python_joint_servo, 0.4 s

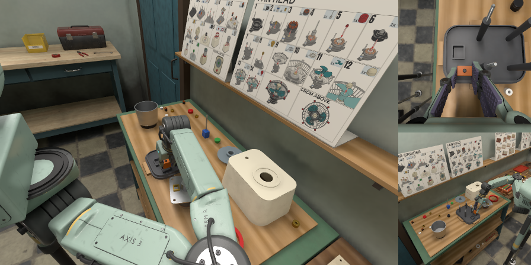R joints 57 95 -80 138 -75 67 -9, 534 178 80, 0 44 -90, 100 0 0, 29. Torso joints 619. Base. Camera 364 -359 615, 40 71 -58, 88 -48 3
arm.servo_j([0.993, 1.663, -1.394, 2.413, -1.310, 1.170, -0.149])
arm.gripper.move(0.029)
torso.move(0.619)
base.move(0.000, 0.000, 0.000)

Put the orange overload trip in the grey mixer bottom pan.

arm.servo_j([0.995, 1.650, -1.425, 2.416, -1.336, 1.159, -0.161])
arm.gripper.move(0.020)
